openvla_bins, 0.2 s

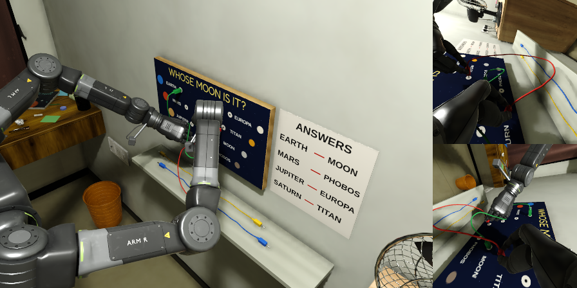R -6 -46 1087, 49 32 81, -70 -40 58, 1, tips 16 36 124, 17 58 125, 6 45 62, -10 43 56, -22 41 51. L -102 -2 1237, 51 37 77, -74 -26 62, 1, tips 13 -36 126, 16 -58 127, 6 -45 63, -10 -43 56, -22 -42 51. Base. Camera 1695, 0 -82 -57

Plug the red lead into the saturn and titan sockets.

131 126 130 128 128 128 0 128 128 128 128 128 128 128 128 128 128 128 128 128 128 128 130 126 130 128 128 128 0 128 128 128 128 128 128 128 128 128 128 128 128 128 128 128 128 128 128
